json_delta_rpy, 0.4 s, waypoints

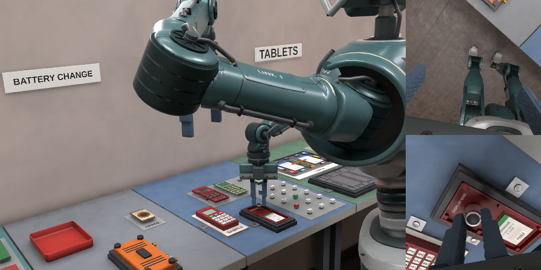R 370 -223 866, -5 13 -99, -95 -32 0, 19. L 327 202 1211, -1 -1 -100, 0 -100 1, 110. Base. Camera -45 920 1401, 45 -86 -26, -89 -45 -4

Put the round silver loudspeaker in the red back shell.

{"right": {"position": {"x": -1.1, "y": 3.7, "z": -6.6}, "rotation": {"roll": 0.2, "pitch": 0.1, "yaw": 0.0}, "grip": 0.16}, "left": {"position": {"x": 0.0, "y": -0.1, "z": -0.1}}, "base": {"forward": 0.0, "left": 0.2, "turn_left": 0.0}}
